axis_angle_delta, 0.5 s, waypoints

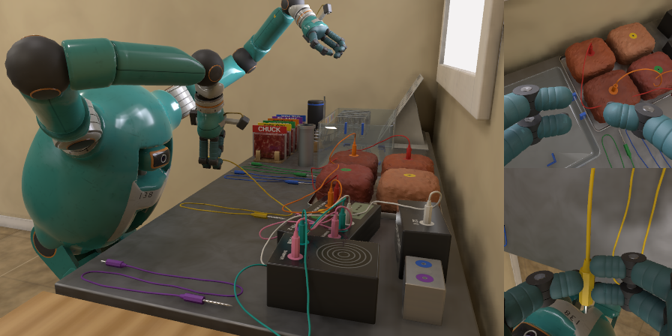R 398 -127 111, -12 38 -92, 12 -91 -40, 4, tips 0 -12 129, 12 9 130, -12 9 131. L 598 289 349, 66 -36 -67, -47 -88 0, 22, tips 0 20 130, 12 -19 131, -12 -20 131. Base. Camera 803 -980 346, -34 91 -26, 94 34 -1

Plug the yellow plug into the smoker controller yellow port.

right position: 6.3 -2.3 3.8; rotation: 0.79 -0.57 0.23 31.4; gripper: 0.0; thumb: 0.0 1.7 -1.1; index: 0.0 -1.5 -0.9; middle: 0.0 -1.5 -0.8
left position: 0.0 0.0 0.0; gripper: 2.2; thumb: 0.0 0.1 0.0; index: 0.0 -0.1 0.0; middle: 0.0 0.0 -0.1
base: 0.0 0.0 0.0
